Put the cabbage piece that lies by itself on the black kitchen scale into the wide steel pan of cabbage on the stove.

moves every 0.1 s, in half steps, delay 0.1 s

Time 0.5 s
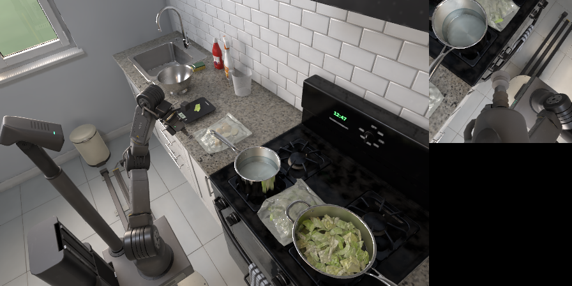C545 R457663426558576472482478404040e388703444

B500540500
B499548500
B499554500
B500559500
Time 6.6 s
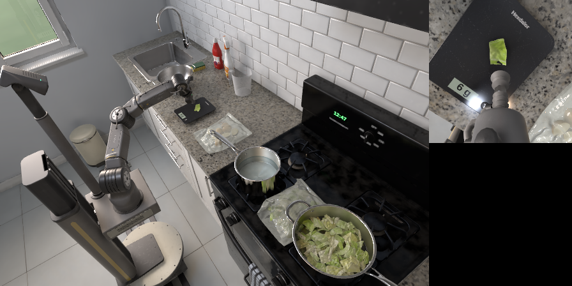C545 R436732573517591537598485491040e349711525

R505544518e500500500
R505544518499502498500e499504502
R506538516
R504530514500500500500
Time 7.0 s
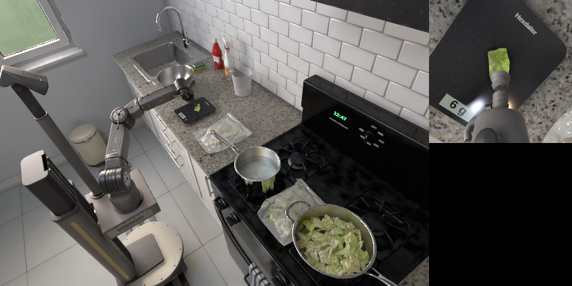C545 R437742578518591536598484490000e350712525

R504520507e502496499
R503516505e501490496
R501512504
R503512505
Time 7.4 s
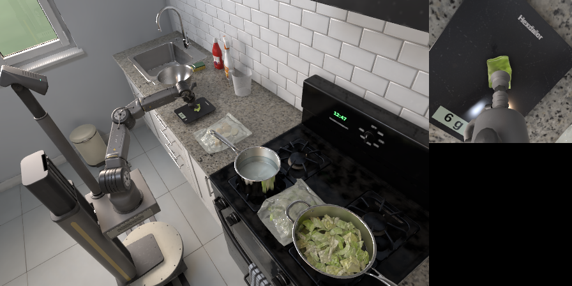C545 R438746579518591537598485490000e350711525

hold
hold
hold
R501494498
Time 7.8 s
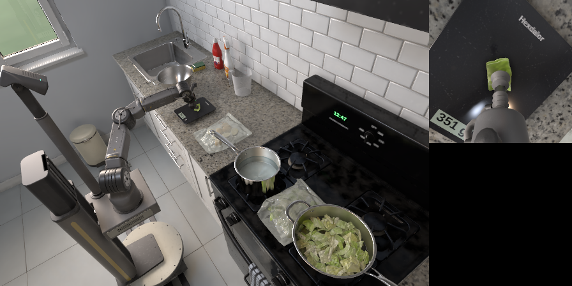C545 R438746579518591537598485490000e351712525

R499482496
R498468493
R498460491
R500448485502502499500
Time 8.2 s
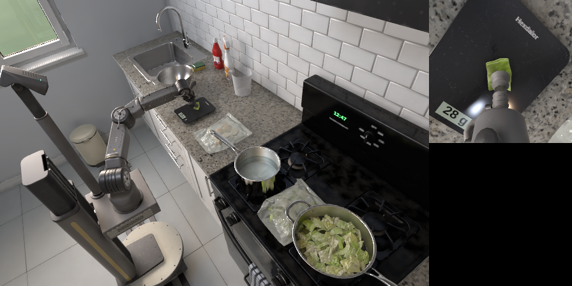C545 R438740578518591537598485490000e351709524

R504434478506504495500
R511422470512506489500
R519414464518508482500e477470485
R522410459521510479500
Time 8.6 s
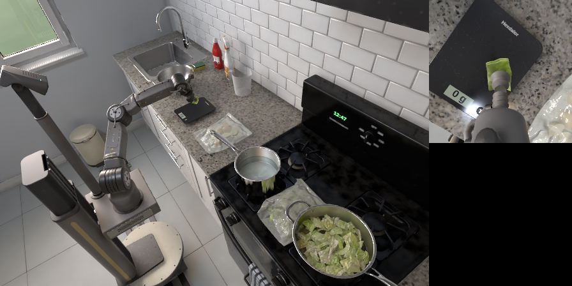C545 R441723571527586544596477484000e347701520

R525412457521512479500
R524416459518510480500
R523424463518510482500e489478487
R520436468515508484500e491486489
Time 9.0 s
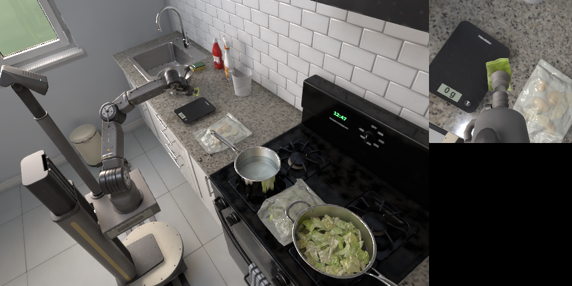C545 R446704562543573553590467472000e344695517

R516448473512506487500e495488490
R511464482509506492500
R507478490506504495500
R504490495503502497500
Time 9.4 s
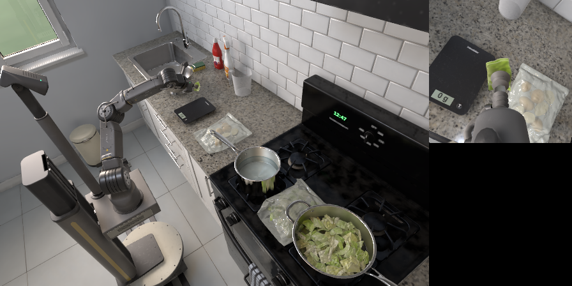C545 R448695558550566556586463466000e343693515

R501496498
hold
hold
B500499500
B500496500
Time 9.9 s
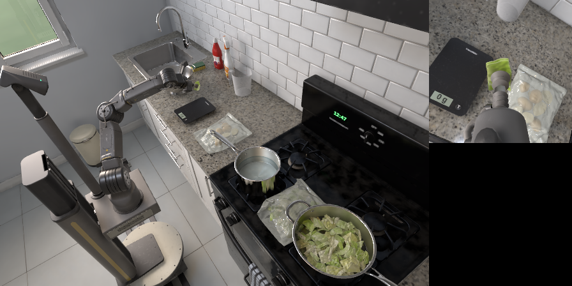C545 R449695557551565556586462466000e343693515

B500490500
B500482500
B500475500
B500468500
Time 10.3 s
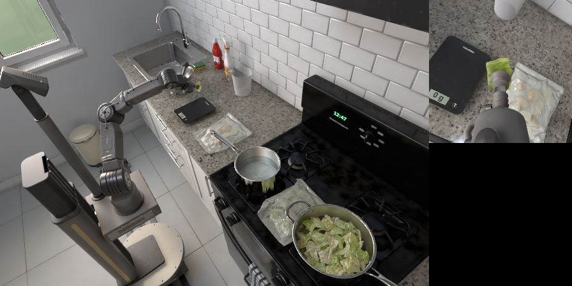C545 R452695553551565556586462466000e347693509

B500462500
B500456500
B501451500
B501446500
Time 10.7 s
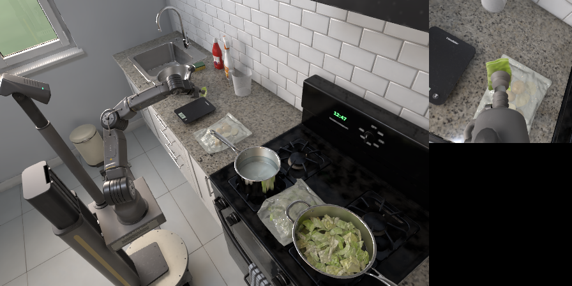C545 R461695537551565556586462466000e357693492

B500441500
B500438500
B500435500
B500433500
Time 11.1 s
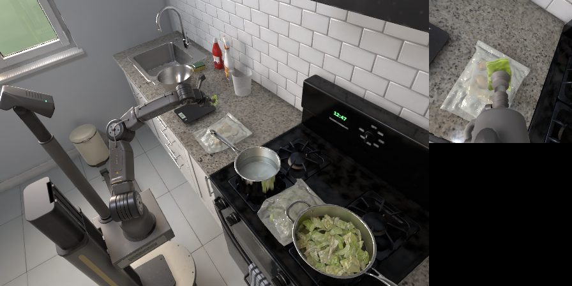C545 R476695515551565556586462466000e372693469

B500432500
B500431500
B501430500
B501431500
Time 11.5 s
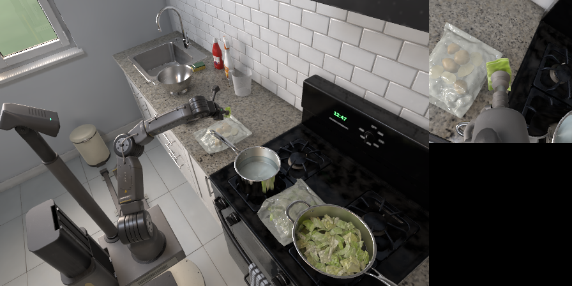C545 R492695488551565556586462466000e388693442

B500433500
B500435501
B500438501
B500441500
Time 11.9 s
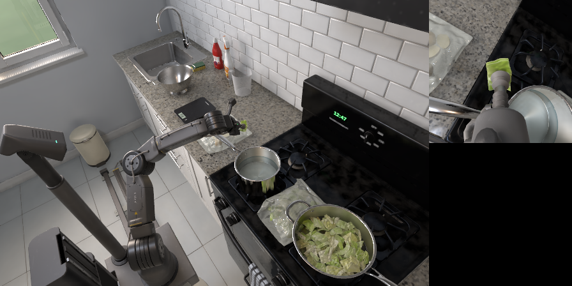C545 R508695463551565556586462466000e404693418

B500446500
B500451500
B500456500
B500462500
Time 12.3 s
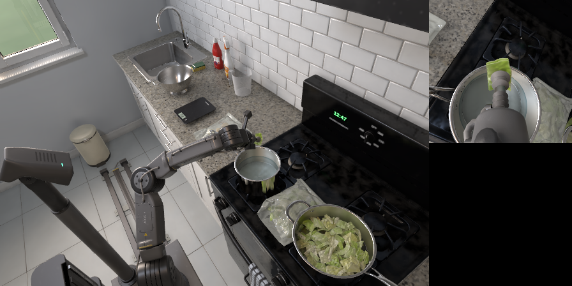C545 R520695443551565556586462466000e416693398

B500469500
B500475500
B500482500
B500489500
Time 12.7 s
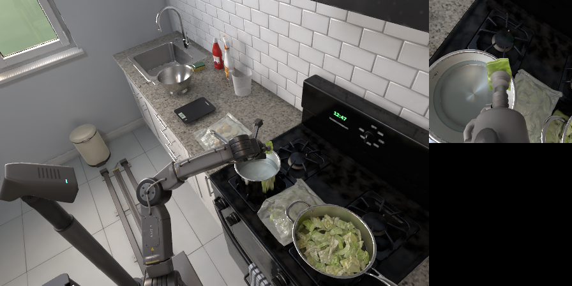C545 R528695432551565556586462466000e422693389

hold
hold
R500500500
R505500491500502500500
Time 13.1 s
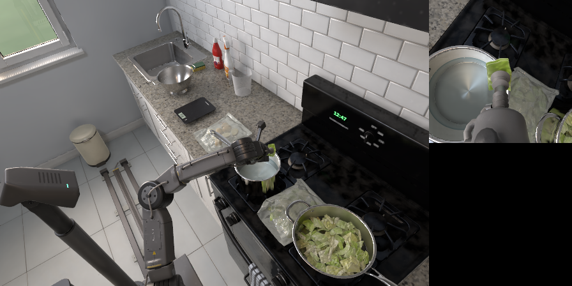C545 R528695431551565556586462466000e423693388

R512500481500504500500
R520498468500508500500
R526498453500512500500
R535498437500516500500e516498501
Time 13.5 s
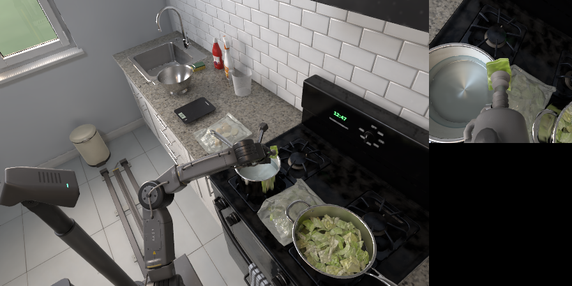C545 R532695425554566553584462462000e424692387

R544498425500518500500e523500500
R548500420499520502500e528496498
R550500413498522501500e532496497
R551500411498520499500e537494494
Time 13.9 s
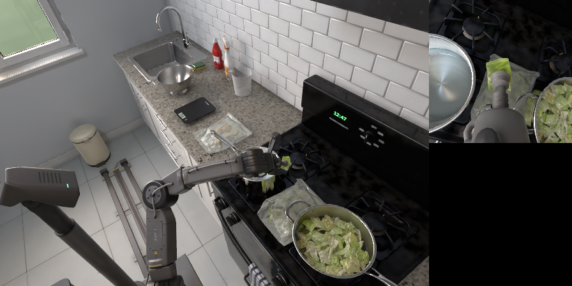C545 R541694408560566545578463450000e430691387

R550502413499518502500e540492491
R551502411499516502500e548488487
R553506411499514502500e551488483
R550510413497514503500e553492484
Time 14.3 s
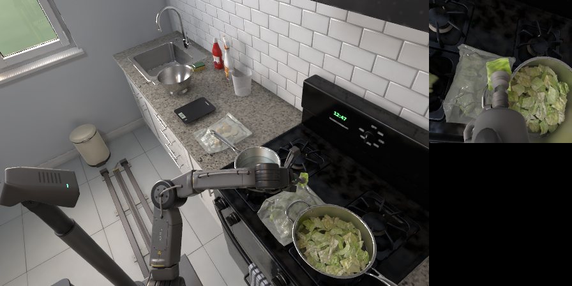C545 R553695388565567536571463441000e440689384

R550518414497512503500e553496484
R546534420499512502500e548502487
R542552427499514502500e542508493
R534568441498514501500e535516502
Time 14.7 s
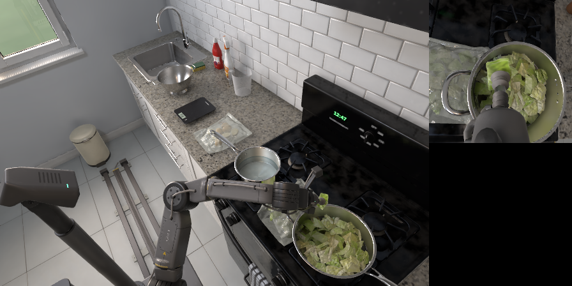C545 R564701369566569529566464434000e451689381

R528580452499514504500e529524508
R520582466499512504500e522526511
R513576477498510501500e513524512
R506560485498508501500e509522513
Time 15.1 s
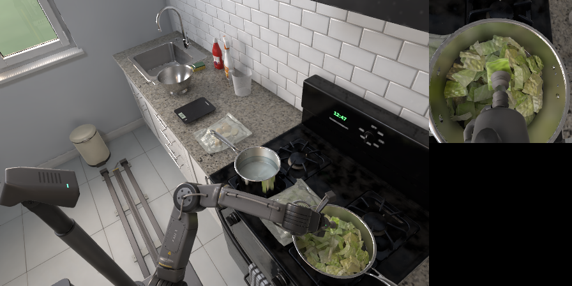C545 R569718360567571522561465429000e456694383

R505546491499506502500e507518510
R504536493500504500500
R504526495500504500500
R501522496
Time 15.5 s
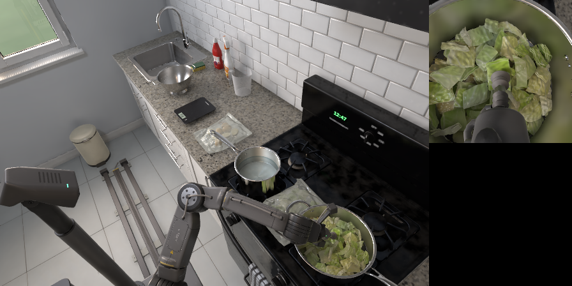C545 R570728357568571519557465426000e458697385

R501518496499502502500
R501510498
hold
hold
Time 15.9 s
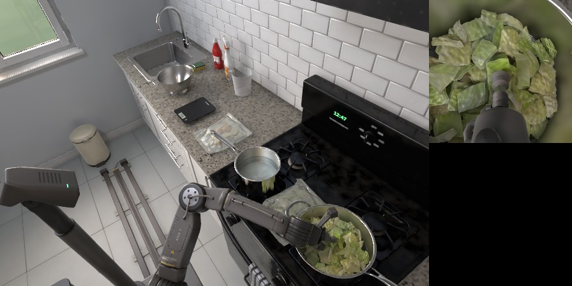C545 R571731357567572518557465425000e458698385

hold
R500500500500500500530
hold
hold
hold
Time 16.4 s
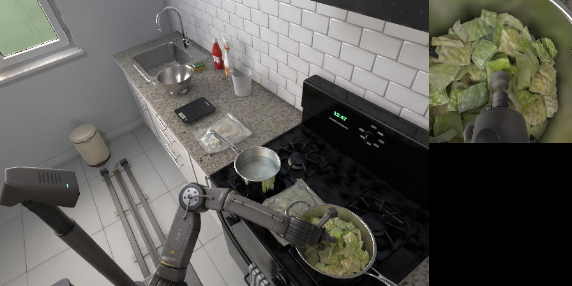C545 R571731357567572518557465425040e458698385

hold
hold
R498496499
R490490499
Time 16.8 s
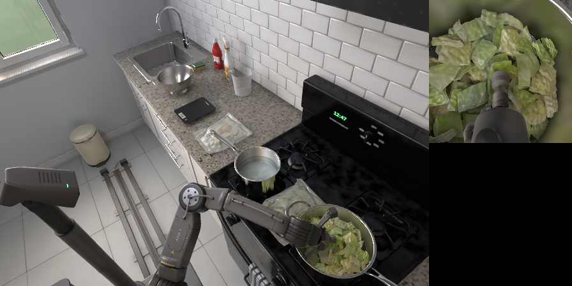C545 R570731357567572517557465425040e458698385

R480478496
R475462493
R470446489e476482497
R467428491e474480497
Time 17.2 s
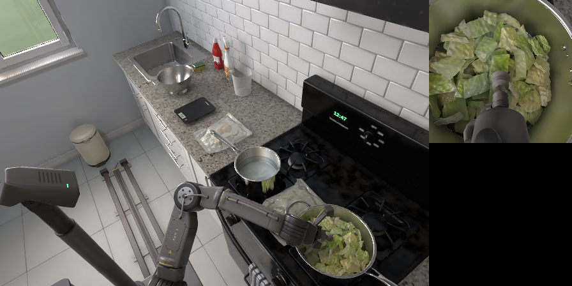C545 R565723355567572518557465425040e453694384

R469418493e474476490
R471416494e477476487
R473422492e482478489
R477436493e488482490
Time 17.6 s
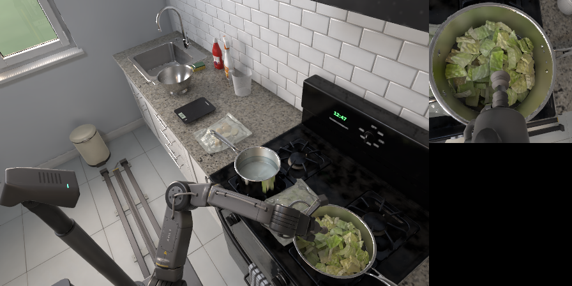C545 R558705354567572517557465425040e448689382

R485452496
R490468499
R494482498
R498492499
